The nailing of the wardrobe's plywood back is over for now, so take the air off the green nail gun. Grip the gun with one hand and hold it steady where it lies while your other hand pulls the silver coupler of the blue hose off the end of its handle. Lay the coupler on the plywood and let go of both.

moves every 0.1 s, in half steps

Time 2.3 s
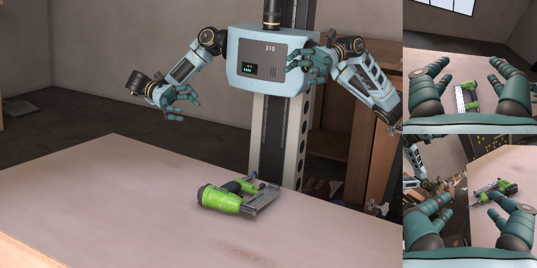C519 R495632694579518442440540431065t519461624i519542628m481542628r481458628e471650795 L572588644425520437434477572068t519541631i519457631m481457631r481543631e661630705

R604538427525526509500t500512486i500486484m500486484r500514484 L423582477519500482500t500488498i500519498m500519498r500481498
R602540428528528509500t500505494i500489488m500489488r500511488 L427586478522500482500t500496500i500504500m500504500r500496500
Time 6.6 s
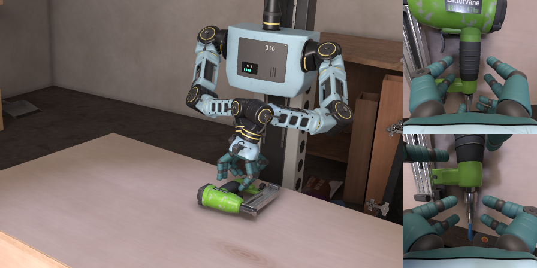C519 R542681666504591459416526549036t519474610i519526611m481526611r481474611e507644757 L530675645471595491416479550057t519536631i519464631m481464631r481537631e612635688

R499514493 L490528498
R500510497 L494518500
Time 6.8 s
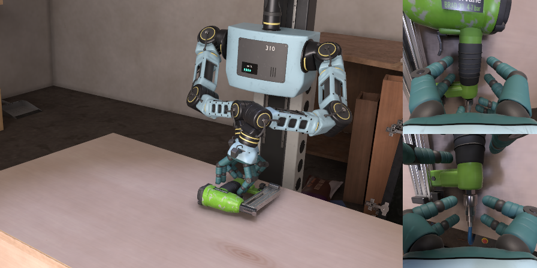C519 R542683666504591459416526549036t519474610i519526611m481526611r481474611e508644757 L530677645471595491416479550057t519536631i519464631m481464631r481537631e611636689

L496510501
hold
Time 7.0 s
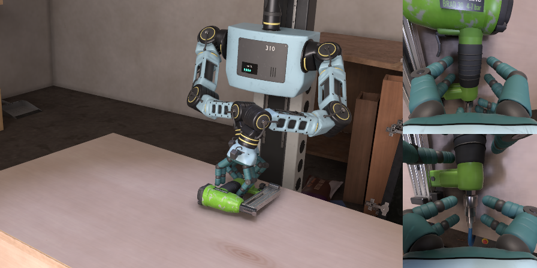C519 R542683665504591459416526548036t519474610i519526611m481526611r481474611e508644757 L529678645471595491416479550057t519536631i519464631m481464631r481537631e610636689

hold
hold
Lt500495500i500505500m500505500r500495500
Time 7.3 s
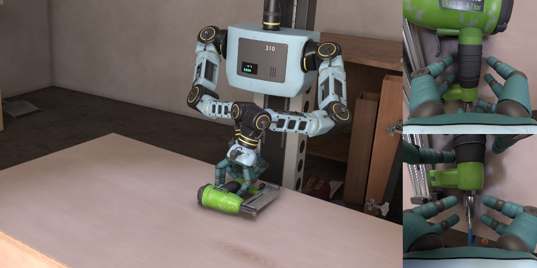C519 R542683665504591459416526548036t519474610i519526611m481526611r481474611e508644757 L529679645471595491416479550057t519536631i519464631m481464631r481537631e610636689

hold
Lt500495500i500505500m500505500r500495500
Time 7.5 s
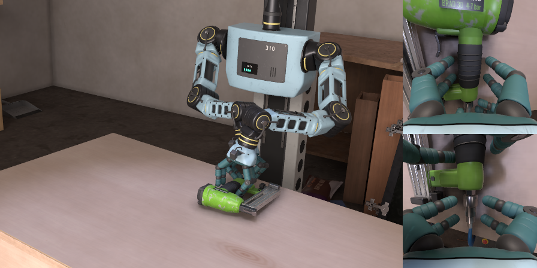C519 R542683665504591459416526548036t519474610i519526611m481526611r481474611e508644757 L529679645471595491416479550050t519533631i519466631m481467631r481534631e610636689

Lt500495500i500505500m500505500r500495500
Lt500495500i500505500m500505500r500495500
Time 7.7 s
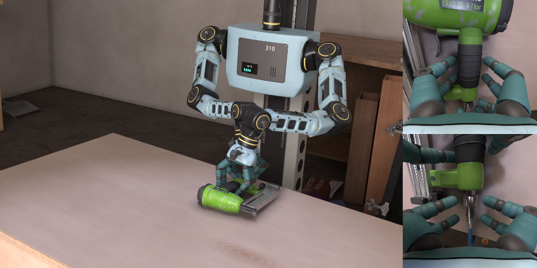C519 R542683665504591459416526548036t519474610i519526611m481526611r481474611e508644757 L529679645471595491416479550045t519530631i519469631m481469631r481531631e610636689

Lt500495500i500505500m500505500r500495500
Lt500495500i500505500m500505500r500495500
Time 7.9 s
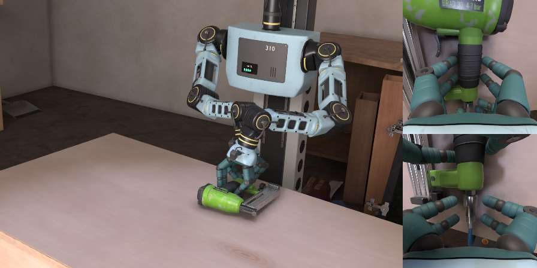C519 R542683665504591459416526548036t519474610i519526611m481526611r481474611e508644757 L529679645471595491416479550039t519527631i519472631m481472631r481528631e610636689

Lt500495500i500505500m500505500r500495500
Lt500498500i500505500m500500499r500495500
